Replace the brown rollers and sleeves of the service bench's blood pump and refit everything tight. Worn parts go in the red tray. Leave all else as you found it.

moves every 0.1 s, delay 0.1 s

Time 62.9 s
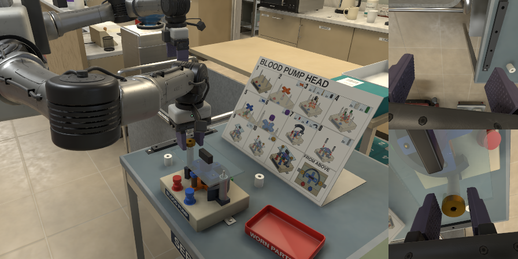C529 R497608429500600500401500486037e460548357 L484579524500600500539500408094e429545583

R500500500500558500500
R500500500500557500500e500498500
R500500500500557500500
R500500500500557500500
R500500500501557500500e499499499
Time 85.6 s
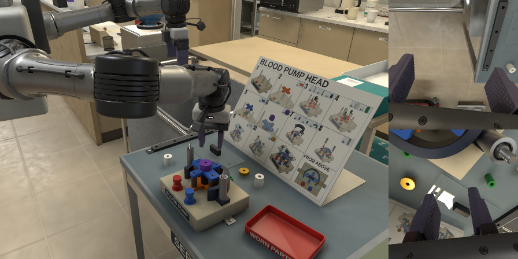C529 R511614439501600500404500526039e471545371 L484579524500600500539500408094e429545584

R496490477500519501500
R496490478500518501500
R496489478500518500500
R496489478500519500500
R495490478500519500500
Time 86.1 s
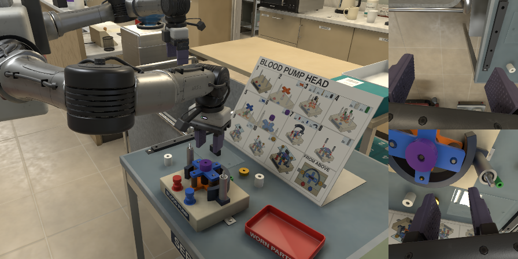C529 R509608427500600500418500558039e463546361 L484579524500600500539500408094e429545583

R496490478500518500500
R496491478499518500500
R496492479499519500500
R497500482500516500500
R498512487500511500500
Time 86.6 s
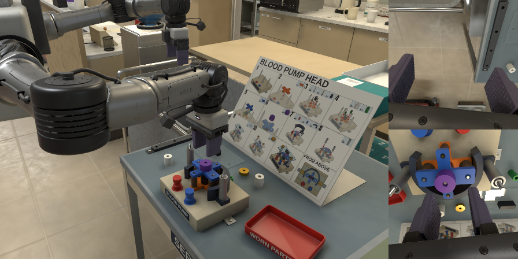C529 R507605416500600500442500581039e455549353 L484579524500600500539500408094e429545583

R499522493500506500500e498503498
R499525498e502500502
R500520500500501500500e503502502
Re502501502
hold
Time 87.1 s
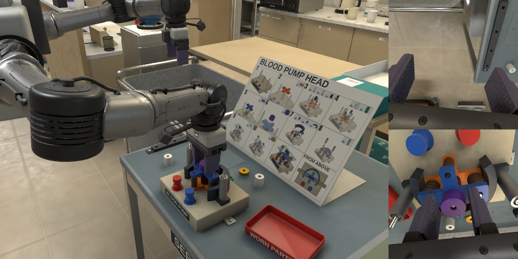C529 R506614414500600500447500585039e455550353 L484579524500600500539500408094e429545583

hold
R500500500
R500500500500500500461
R500500500
hold
hold
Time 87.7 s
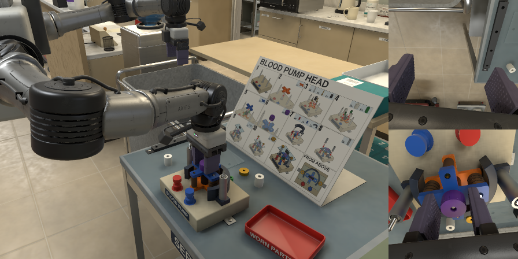C529 R506614414500600500447500585030e455549353 L484579524500600500539500408094e429545583

hold
hold
R500500500500487500500
R501500500500465500500
R501500500500449500500
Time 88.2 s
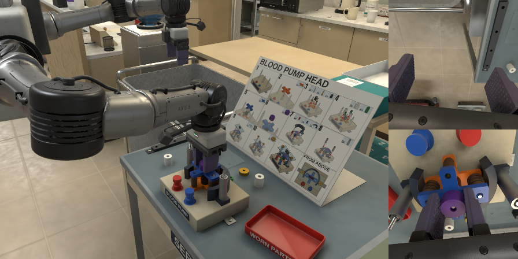C529 R506614414500600500429500571029e455550353 L484579524500600500539500408094e429545583

R501500500500443500500
R501500500500443500500
R501500500500443500500e501499501
R501500500500443500500
R501500500500443500500
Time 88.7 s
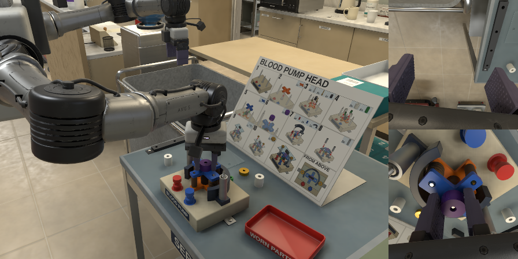C529 R506614414500600500401500485029e455550353 L484579524500600500539500408094e429545583

R501500500500443500500e501499501
R501500500500443500500
R501500500500443500500
R501500500500443500500
R501500500500443500500e501497502
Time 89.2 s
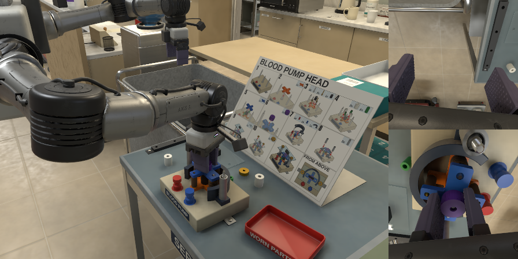C529 R506614414500600500472500404029e455551353 L484579524500600500539500408094e429544584

R501500500500443499500
R501500500500443499500
R501500500500443499500
R501500500500455500500
R501500500500477500500
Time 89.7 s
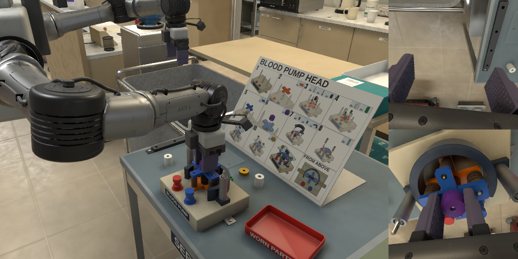C529 R506614414500600500560500420029e455550353 L484579524500600500539500408094e429545583

hold
hold
R501500500500500499510
hold
R501500500500501500500
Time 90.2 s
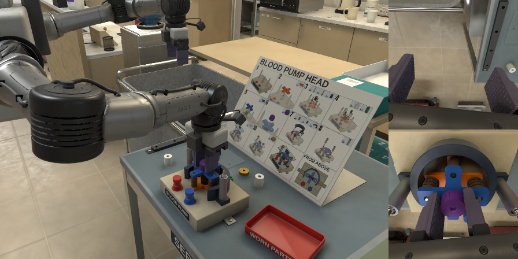C529 R506614414500600500569500428029e455551353 L484579524500600500539500408094e429545583

hold
R500500500500504500500
R499500500500523500500e501498501
R500500500500544500500
R500500500500555500500
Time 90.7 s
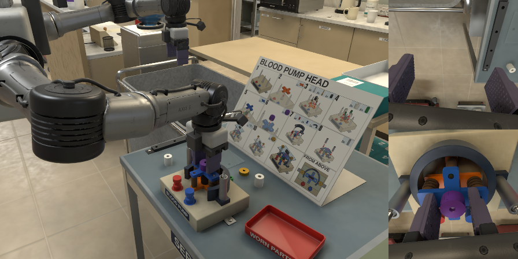C529 R507614414500600500550500414039e455550353 L484579524500600500539500408094e429544583

R500501500500557500500e499499499
R500500500500557500500
R500500501500557500500
R500500500500558500500
R500500500500557500500e500497501
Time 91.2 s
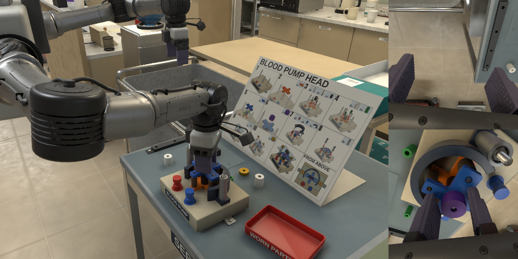C529 R507614414500600500442500418039e455551353 L485579524500600500539500408094e429544584

R500500500500557500500
R500499500500557500500
R500500500500557500500
R500501500500557500500
R500500500500557500500e501498501
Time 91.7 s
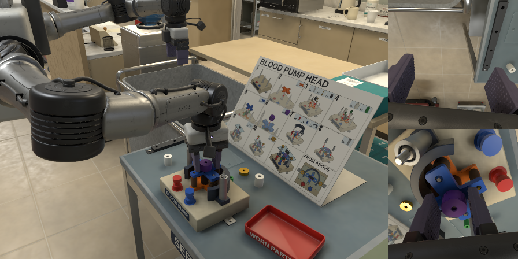C529 R507614414500600500400500498039e455550353 L484579524500600500539500408094e429545583

R500500500500557500500
R500500500500557500500
R500500500500557500500
R500500500501557500500e500500500
R500500500501557500500
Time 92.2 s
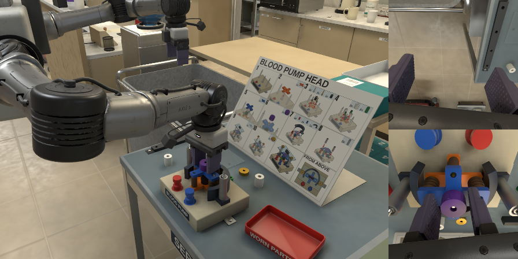C529 R507614414500600500448500586039e455550353 L484579524500600500539500408094e429545583

R500500500500557500500
R500500500500557500500e500497501
R500500500500557500500
R500499500500557500500
R500500500500558500500
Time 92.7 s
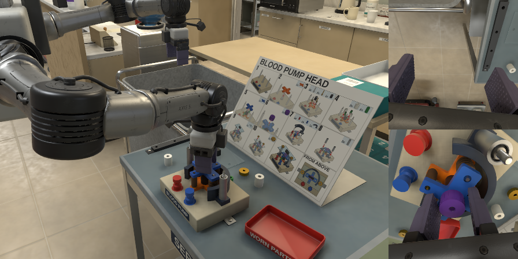C529 R507614414500600500557500582039e455550353 L484579524500600500539500408094e429545583

R500500500500557500500
R500500500501557500500e500500500
R500500500501557500461
R500500500500557500500
R500500500500554500500e499499499
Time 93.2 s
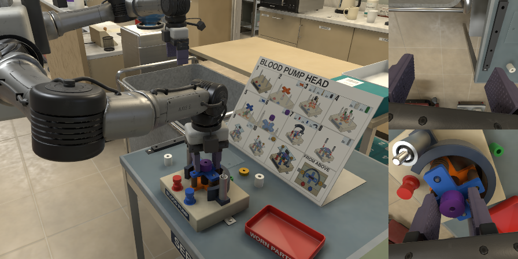C529 R507614414500600500600500492039e455550353 L484579524500600500539500408094e429545583

R500500500500534500500
R500500500500509500500
R501500500500479500500
R501499500500456500500
R501499500500444500500
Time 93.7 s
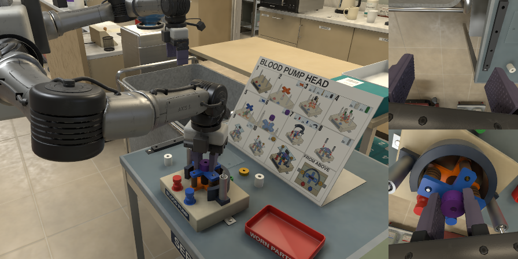C529 R506614414500600500598500483027e455550353 L484579524500600500539500408094e429544584

R501499500500441500500e500497501
R501499500500442500500
R501499500500443500500
R501499500500443500500
R501499500500443500500e500497500
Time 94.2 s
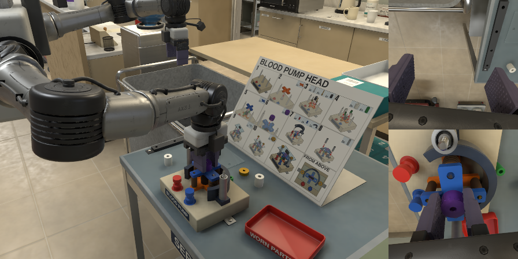C529 R506614414500600500564500577027e455550353 L484579524500600500539500408094e429545583

R501499500500442500500
R501499500500442500500
R501499500500443500500
R501499500500443500500
R501499500500443500500e501499501
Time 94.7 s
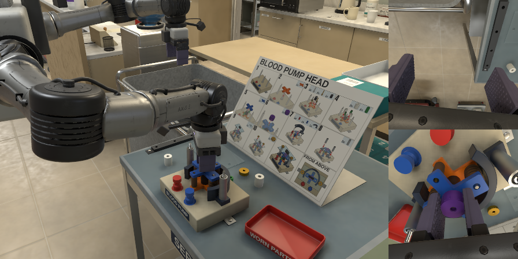C529 R506614414500600500456500590027e455551353 L484579524500600500539500408094e429545583

R501499501500442500500
R501499501500442500500
R501500501500443500500e500499500
R501500501500443500500
R501500501500443500500
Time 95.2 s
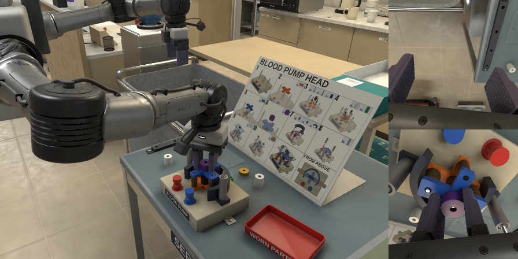C529 R506614414500600500400500507027e455550353 L484579524500600500539500408094e429545583

R501500501500443500500e500499500
R501500501500443500500
R501500501500442500500
R501500501500443500500
R501500501500443500500e500499500
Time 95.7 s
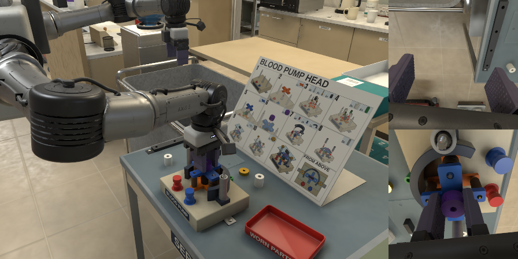C529 R506614414500600500435500424027e455551353 L484579524500600500539500408094e429545583

R501500501500442500500
R501500501500442500500
R501500500500443500500e500497501
R501500500500443500500
R501500500500447500500
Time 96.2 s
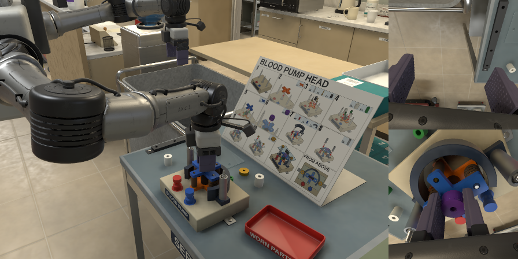C529 R507614414500600500543500410027e455550353 L484580524500600500539500408094e429545583

R501500500500466500500
R501500500500487500500
hold
R501500500500500500500
hold
R501500500500500500512
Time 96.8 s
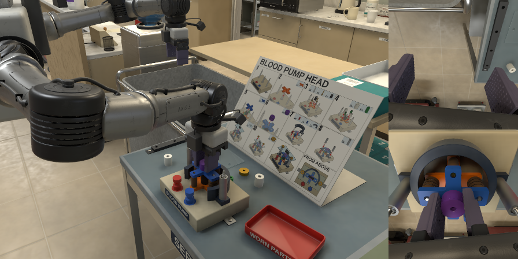C529 R506614414500600500569500427027e455550353 L484579524500600500539500408094e429545583

hold
hold
hold
hold
hold
R499500500500504500500
